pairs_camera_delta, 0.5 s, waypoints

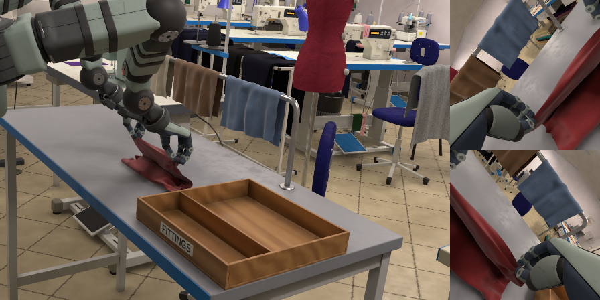R -121 22 1422, 2 93 38, 79 -25 56, 0, tips 13 39 102, 18 48 105, 4 46 104, -10 44 102. L -243 -40 1580, 2 93 37, -83 22 -51, 0, tips 13 -37 102, 18 -48 105, 4 -46 104, -10 -44 102. Base. Camera 1354, 9 -95 -30

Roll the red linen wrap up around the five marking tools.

R: position x=-29 y=+25 z=-13 rotation rx=+1.6 ry=+0.7 rz=-2.0 grip=+1 thumb thumb_x=+1 thumb_y=+5 thumb_z=-2 index index_x=+0 index_y=-5 index_z=-1 middle middle_x=+0 middle_y=-1 middle_z=-1 ring ring_x=+0 ring_y=+0 ring_z=+0 | L: position x=-30 y=+24 z=-14 rotation rx=+1.2 ry=+0.7 rz=-1.9 thumb thumb_x=+0 thumb_y=-5 thumb_z=-2 index index_x=-1 index_y=+5 index_z=-2 middle middle_x=+0 middle_y=+0 middle_z=+0 ring ring_x=+0 ring_y=+0 ring_z=+0 | base forward=+0 left=+0 turn_left=+0.0
